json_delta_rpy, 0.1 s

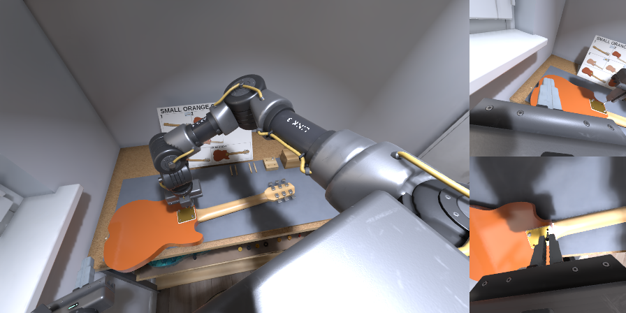R 485 -53 120, 9 -2 -100, -21 -98 0, 8. L 393 226 221, 97 -3 -26, -3 -100 0, 0. Base. Camera 118 -38 749, 58 -32 -75, -49 -87 0

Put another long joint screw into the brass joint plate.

{"right": {"position": {"x": 0.0, "y": 0.0, "z": -1.0}, "grip": 0.00}}
